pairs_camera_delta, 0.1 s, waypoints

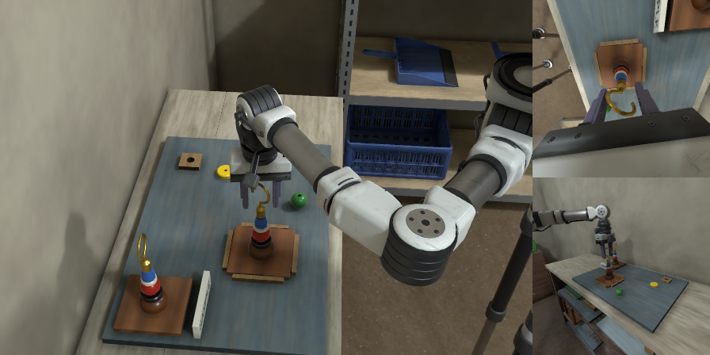R -11 45 1220, 0 72 69, -100 4 -3, 47. Base. Camera 1045, -1 -73 -68

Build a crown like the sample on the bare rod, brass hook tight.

rotation rx=+0.0 ry=+0.2 rz=+0.2 grip=-24 | base forward=+0 left=+0 turn_left=+0.0
